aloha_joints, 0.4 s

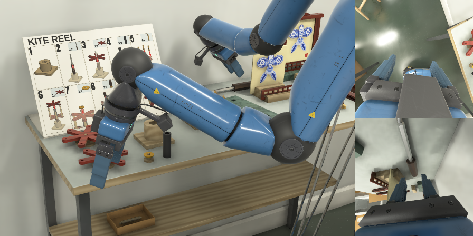R joints 56 27 64 -38 -92 92, 249 -715 77, -53 -32 -79, 51 -86 0, 40. L joints -5 15 104 1 -104 -3, 561 171 154, 26 -4 -97, -14 -99 0, 94. Torso joints 687. Base. Camera 382 1113 675, 4 -92 -40, -100 -5 1
[-0.084, 0.260, 1.813, 0.020, -1.809, -0.051, 1.00, 0.982, 0.471, 1.116, -0.662, -1.613, 1.599, 0.43, 0.687, 0.000, 0.000, 0.000]

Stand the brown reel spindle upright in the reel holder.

[-0.083, 0.259, 1.813, 0.020, -1.809, -0.052, 1.00, 1.000, 0.497, 0.933, -0.665, -1.477, 1.683, 0.43, 0.687, 0.000, 0.000, 0.000]
